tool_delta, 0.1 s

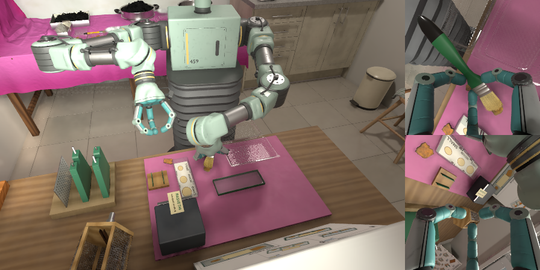R -132 488 540, 21 74 -64, 32 -67 -67, 27, tips 0 -21 133, 19 11 132, -19 10 133. L 36 645 634, 13 84 53, 93 8 -36, 30, tips 0 25 132, 17 -11 130, -21 -12 131. Base. Camera 688, 1 67 74, 100 -1 0

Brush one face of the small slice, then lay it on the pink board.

R501500500500500500501t500500500i500500500m500500500 L513499500500500500485t500494497i499503498m502505498 B500500500
